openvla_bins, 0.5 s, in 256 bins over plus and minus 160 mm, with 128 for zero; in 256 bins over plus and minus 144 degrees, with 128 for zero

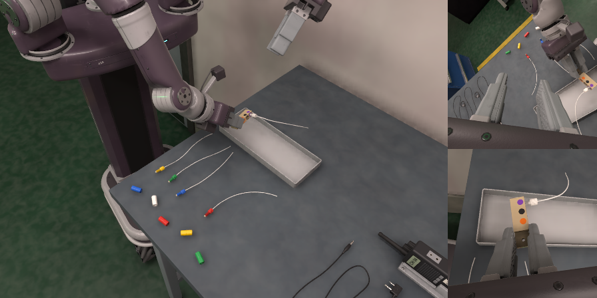R 27 -71 890, 59 16 79, 75 26 -61, 19. L 105 -199 682, -50 84 22, -2 -27 96, 40. Camera 720, 1 -65 -76

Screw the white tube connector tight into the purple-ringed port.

140 127 166 137 125 139 1 128 128 128 128 128 128 109
